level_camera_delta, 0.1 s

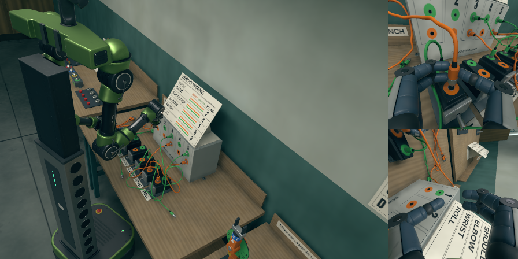R -151 1040 1525, -25 46 85, -26 -88 39, 30, tips 0 -24 129, 12 23 130, -12 23 131. L -293 1237 1554, 98 17 5, 6 -1 -100, 11, tips 0 15 127, 12 -13 129, -12 -14 129. Base. Camera 1359, 7 59 81, 99 -11 0

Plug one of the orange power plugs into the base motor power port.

R500500500500500500501t500500500i500501500m500501500 L500500500500500500489t500481487i500515492m500515492 B500500500
